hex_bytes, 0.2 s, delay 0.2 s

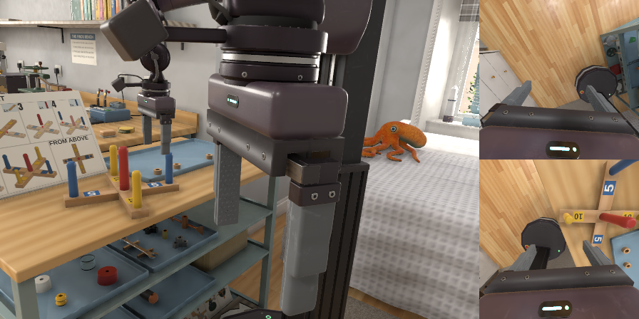R -194 226 851, 0 100 0, -60 0 80, 94. L 20 136 237, 0 100 -1, -39 1 92, 110. Base. Camera 419, 2 29 96, 100 -6 0

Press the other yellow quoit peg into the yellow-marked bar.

71675D79580B7F68010007FE7FB801800800800000800800800
